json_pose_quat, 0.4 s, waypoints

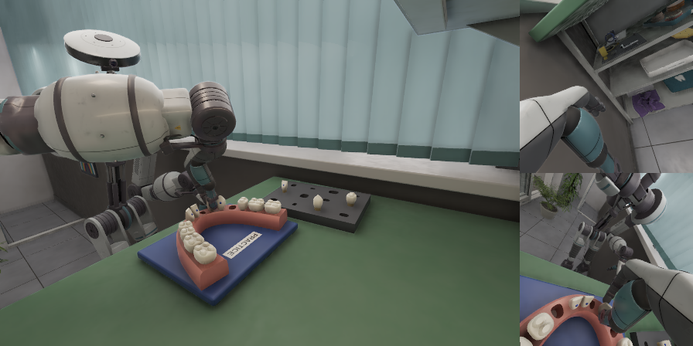R 610 -271 1176, 12 12 -99, -79 61 -2, 4, tips 21 41 153, 24 75 154, 9 56 78. L 354 126 846, 0 0 -100, -100 0 0, 119, tips 21 14 152, 30 -130 154, 6 -130 154. Base. Camera 933 -763 1423, -33 89 -30, 94 34 -4
{"right": {"position": [0.610, -0.271, 1.176], "rotation": [0.080, -0.438, 0.895, 0.030], "gripper": 0.004, "thumb": [0.021, 0.041, 0.153], "index": [0.024, 0.075, 0.154], "middle": [0.009, 0.056, 0.078]}, "left": {"position": [0.354, 0.126, 0.846], "rotation": [0.000, -0.707, 0.707, 0.000], "gripper": 0.119, "thumb": [0.021, 0.014, 0.152], "index": [0.030, -0.130, 0.154], "middle": [0.006, -0.130, 0.154]}, "base": [0.000, 0.000, 0.000]}

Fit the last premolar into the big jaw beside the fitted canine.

{"right": {"position": [0.621, -0.265, 1.208], "rotation": [0.077, -0.401, 0.913, 0.026], "gripper": 0.017, "thumb": [0.021, 0.033, 0.153], "index": [0.023, 0.084, 0.154], "middle": [0.009, 0.056, 0.088]}, "left": {"position": [0.353, 0.126, 0.846]}}
